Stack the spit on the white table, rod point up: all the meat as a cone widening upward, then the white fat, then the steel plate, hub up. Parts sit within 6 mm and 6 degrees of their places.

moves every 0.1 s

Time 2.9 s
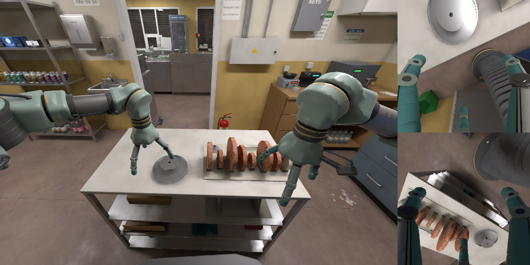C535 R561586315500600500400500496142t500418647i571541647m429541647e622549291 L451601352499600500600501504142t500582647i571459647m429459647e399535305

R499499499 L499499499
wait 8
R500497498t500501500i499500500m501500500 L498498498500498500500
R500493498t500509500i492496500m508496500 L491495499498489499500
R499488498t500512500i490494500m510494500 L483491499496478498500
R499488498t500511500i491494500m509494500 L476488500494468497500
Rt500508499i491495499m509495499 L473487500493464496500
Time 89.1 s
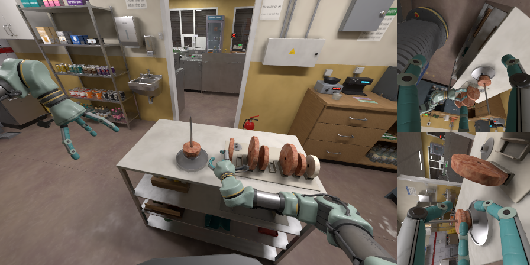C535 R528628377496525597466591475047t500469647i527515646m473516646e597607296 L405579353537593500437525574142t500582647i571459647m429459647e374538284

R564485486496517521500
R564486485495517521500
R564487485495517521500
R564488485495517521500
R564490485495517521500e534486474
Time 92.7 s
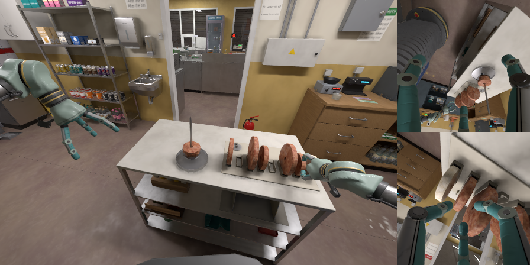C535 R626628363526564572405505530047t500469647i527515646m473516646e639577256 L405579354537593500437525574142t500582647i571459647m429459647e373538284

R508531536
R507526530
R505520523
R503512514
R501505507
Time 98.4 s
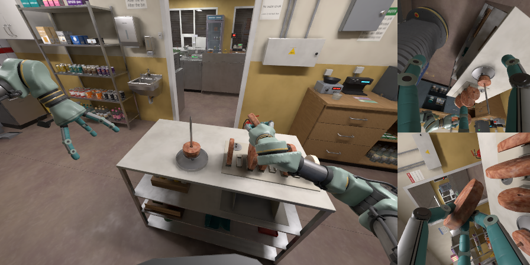C535 R560584379520525595426568498016t500476646i499509644m489509642e612588295 L405579353537593500437525574142t500582647i571459647m429459647e374538284

R433486515509486479500
R433487515509486479500e462492531
R433486516509486479500
R433486516508486478500
R434488515508486478500
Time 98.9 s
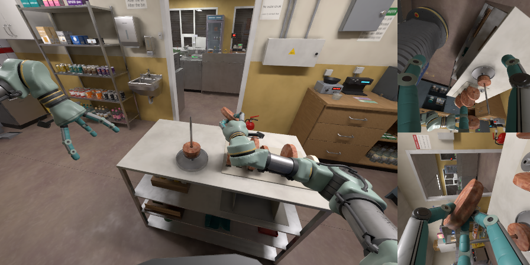C535 R534580387506511599449586494016t500476646i499509644m489509642e597586307 L405580353537593500437525574142t500582647i571459647m429459647e374538284

R436490515508486479500
R438492514508487479500
R440495514508487479500
R443499513508487479500e467479519
R445503513508486480500
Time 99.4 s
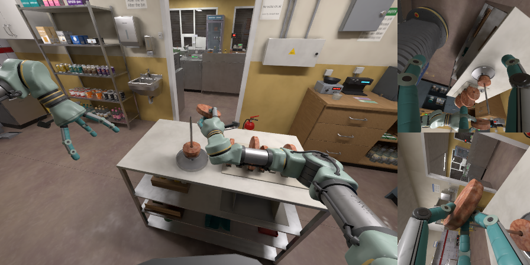C535 R509578393491501600477597496016t500476646i499509644m489509642e584581316 L406580353537593500437525574142t500582647i571459647m429459647e374538283

R448507513508486480500
R449508513508487480500
R458507510507489483500
R473504506
R488501502502496494500
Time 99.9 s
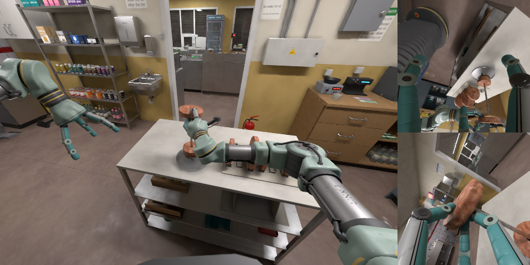C535 R492581398476497597499600503016t500476646i499509644m489509642e574574320 L406580353537593500437525574142t500582647i571459647m429459647e374538283

hold
hold
hold
hold
hold
hold
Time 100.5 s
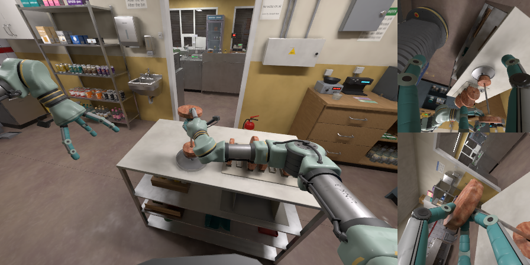C535 R492581398475497597500600503016t500476646i499509644m489509642e573574321 L406579353537593500437525574142t500582647i571459647m429459647e374538283

R502498498501500501500
hold
hold
hold
hold
R503504499502500495500
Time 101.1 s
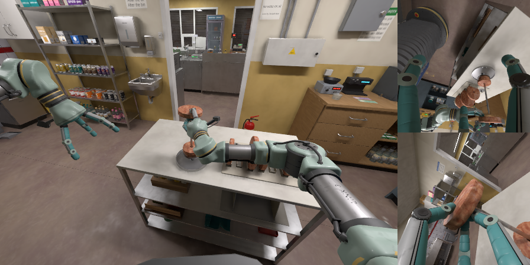C535 R492581398475497597499600503016t500476646i499509644m489509642e574574320 L406579353537593500437525574142t500582647i571459647m429459647e374538283

R505510499503501491500
R505518499503501491500
R504522498
R502527498501500497500
R501530499e494514498
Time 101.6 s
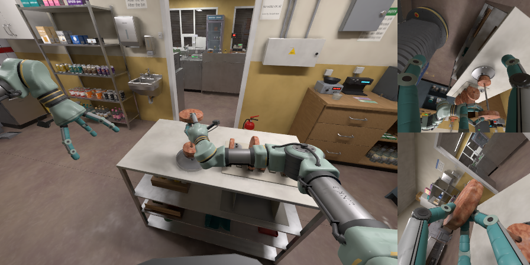C535 R493588398476497597508600505016t500476646i499509644m489509642e574577320 L406579353537593500437525574142t500582647i571459647m429459647e374538283

R501537499499500499500
R501542499
R501549499498500500500
R500555499498500500500
R501557500497500499500
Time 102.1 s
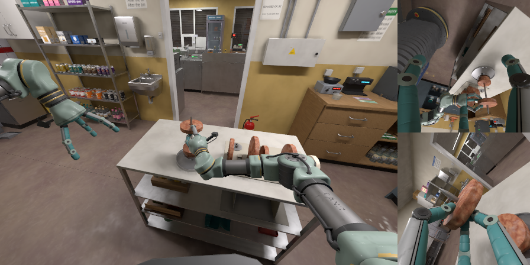C535 R493605398475499597509600504016t500476646i499509644m489509642e571585318 L406580353537593500437525574142t500582647i571459647m429459647e374538283

R500556500497500499500
R500549499497500499500e485521494
R500541499497500499500
R501532499497500499500
R501523499497500499500
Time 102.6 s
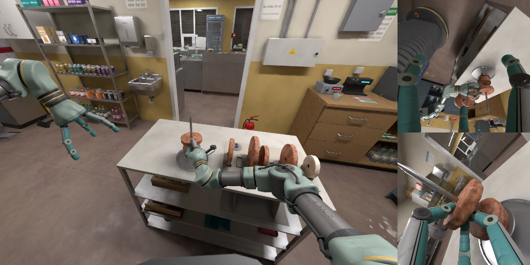C535 R492624398475503597511599499016t500476646i499509644m489509642e566594316 L406580353537593500437525574142t500582647i571459647m429459647e374538283

R501515499
hold
hold
hold
hold
R502498498t500526486i476479475m523485482
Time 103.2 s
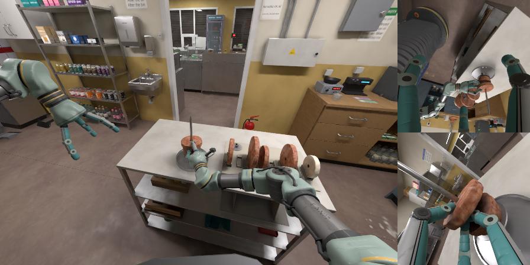C535 R492629399476506597511599497016t500476646i499509644m489509642e565595315 L406580353537593500437525574142t500582647i571459647m429459647e374538283

Rt500510496i491492493m509494495
R502498497t500499500i501500500m499500500
Rt500498500i502501500m498501500
R501498497t500497500i503501500m498501500
R502499496499500500500t500496500i503501499m497501500
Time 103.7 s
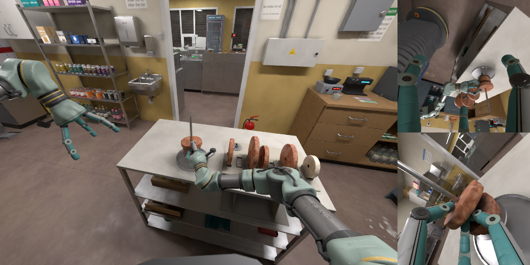C535 R492629398475506597511599497022t500473646i502512645m487511643e566596315 L406580353537593500437525574142t500582647i571459647m429459647e374538283

R503499493494500499500t500491500i519506500m490504502
R504500489488500497500t500494500i528507500m486505503
R505502485486500497500t500498500i530508500m484505503
R506503481487500497500t500503501i525504500m487504503
R506504478t500503500i517501500m490502502
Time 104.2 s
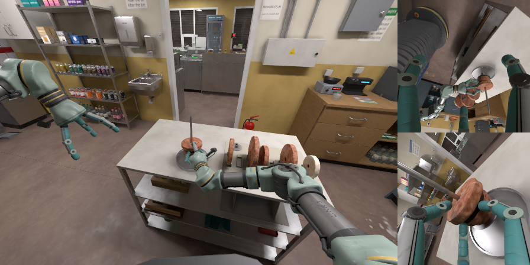C535 R494630394476520595514598483055t500468647i534521645m469517647e569593316 L406580353537593500437525574142t500582647i571459647m429459647e374538284

R507502476i510497500
R509498471498500499500i498496502m498500501
R510495467i490496502m505498500e516503495
R509494472i488497501m507498499
Ri491498500m507498499
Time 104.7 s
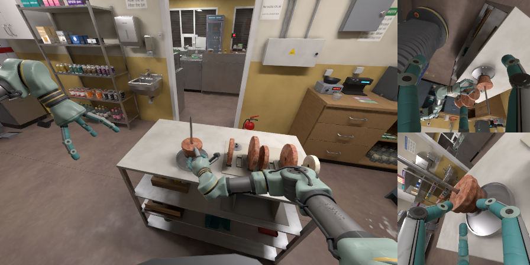C535 R496630383476523594515597481050t500469646i530516647m470516647e575593314 L406580353537593500437525574142t500582647i571459647m429459647e374538284

Ri495499500
hold
hold
hold
R512497496499505506500
R524495494497509512500
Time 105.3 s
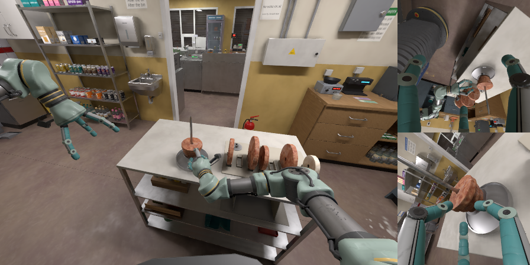C535 R498629382477523595513597480046t500469646i527515647m473516647e576594314 L406580353537593500437525574142t500582647i571459647m429459647e374538284

R534494492496514518500
R539494492496515520500
R539493492496516521500
R540494492496517520500
R539493492495517520500e517513485
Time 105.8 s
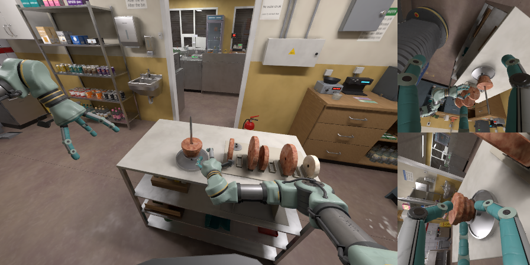C535 R512628380491524597483595475046t500469646i527515647m473516647e584601307 L406579353537593500437525574142t500582647i571459647m429459647e374538284

R539494492495517520500
R540493492495516520500
R540493492495516520500
R540493492495516520500
R540493492496517520500
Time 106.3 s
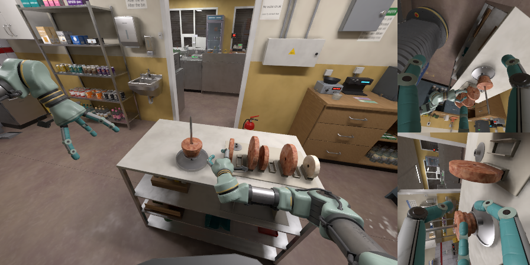C535 R527626377504530595453585475046t500469646i527515647m473516647e591605301 L406579353537593500437525574142t500582647i571459647m429459647e374538284

R540493492496517520500
R540493492496517520500
R539493492495517520500e515504487
R540493493495517520500e515503487
R539492493495516520500e515501488
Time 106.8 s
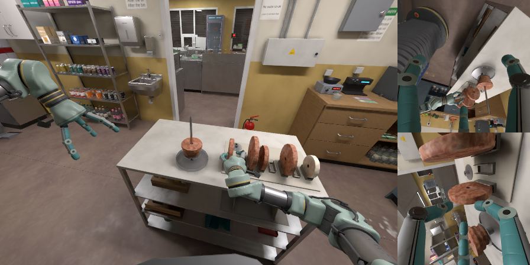C535 R543624374516538591428568484046t500469646i527515647m473516647e597608295 L405580354537593500437525574142t500582647i571459647m429459647e374538284

R540493493495516520500e515502487
R540493492495516520500e515501487
R540493492495517520500
R540492492496517520500
R540493492496517520500
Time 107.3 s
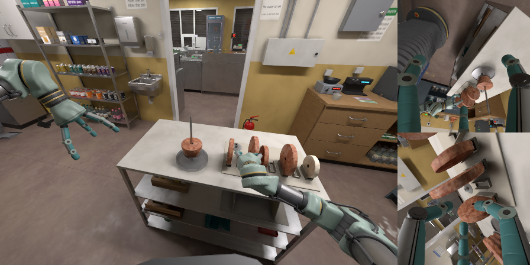C535 R558622371523549584411545498046t500469646i527515647m473516647e603609289 L405580354537593500437525574142t500582647i571459647m429459647e374538284

R540493492495516520500
R540493492495516521500
R541492493495516521500
R540492493495517520500
R541493493495517520500
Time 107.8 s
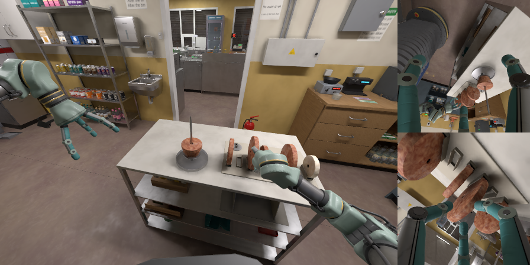C535 R573620368525561575403520517046t500469646i527515647m473516647e610607284 L405580354537593500437525574142t500582647i571459647m429459647e374538284

R538493493495516519500
R529494494497512514500
hold
hold
hold
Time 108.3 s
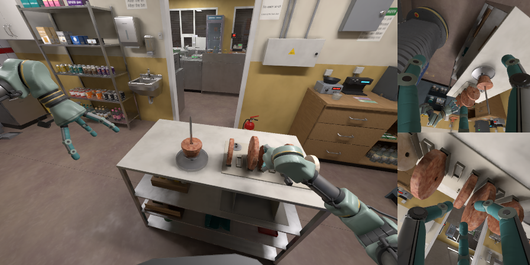C535 R581619367525567570404506529046t500469646i527515647m473516647e614605281 L405580354537593500437525574142t500582647i571459647m429459647e373538284

hold
R500499499
hold
hold
R500500499
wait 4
R502506508
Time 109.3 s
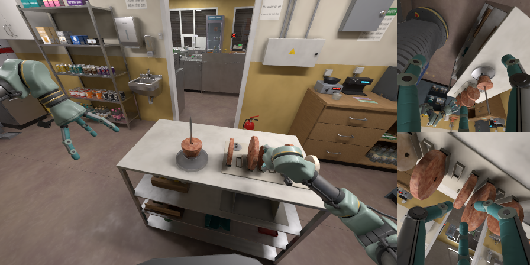C535 R581619367525567570404506529046t500469646i527515647m473516647e614605281 L405580354537593500437525574142t500582647i571459647m429459647e374538284

R504514517500501501500
R506524527
R507529533
R508532535
R508532534
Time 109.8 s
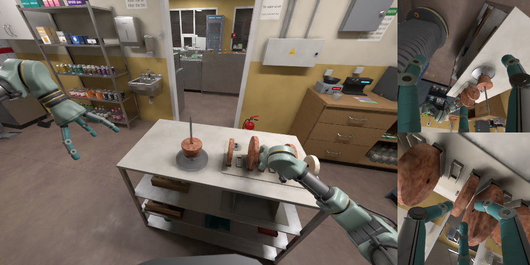C535 R583628376525568569405505529046t500469646i527515647m473516647e611607283 L405580354537593500437525574142t500582647i571459647m429459647e374538284

R507527529
R506521523
R504513514500500500500
hold
hold
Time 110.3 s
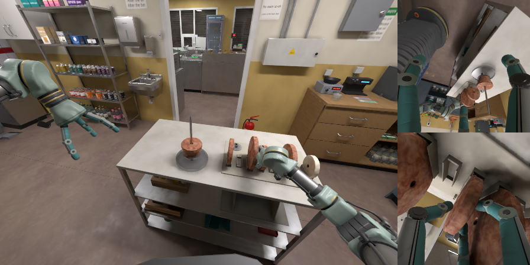C535 R586636385525568569405506529046t500469646i527515647m473515647e607608285 L405580353537593500437525574142t500582647i571459647m429459647e373538284

hold
hold
Rt500503500i496498500m504498500
Rt500504500m505497500
Rt500504500i496498500
Rt500504500i496498500m505497500
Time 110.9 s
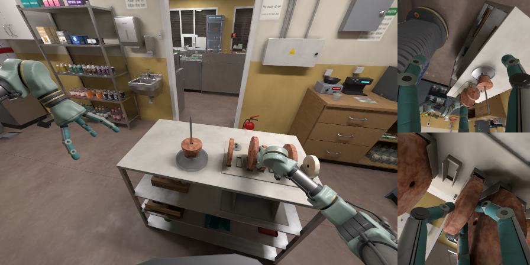C535 R586636385525568569405506530037t500473646i523513647m477513647e607608286 L405580353537593500437525574142t500582647i571459647m429459647e374538284

Rt500504500i496498500m505497500
Rt500499500i496498500m505497500
Ri496497500m501500500
R500499499i496497500
Ri496497500
Ri495497500
